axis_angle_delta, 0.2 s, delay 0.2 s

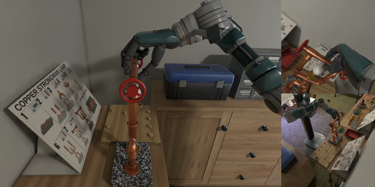R 560 -161 1171, 44 -5 -89, 89 -6 45, 20, tips 16 28 125, 22 63 126, 6 63 126, -10 40 66, -22 39 59. Base. Camera 592 259 1327, -11 -88 -46, -99 11 3

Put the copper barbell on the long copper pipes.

position: -1.7 0.1 3.4; rotation: 0.52 -0.84 0.13 0.1; gripper: 3.9; thumb: -0.1 -1.1 0.0; index: 0.1 1.2 0.0; middle: 0.0 1.2 0.0; ring: 0.0 0.0 0.0; little: 0.1 0.1 0.0
base: 0.0 0.0 0.0
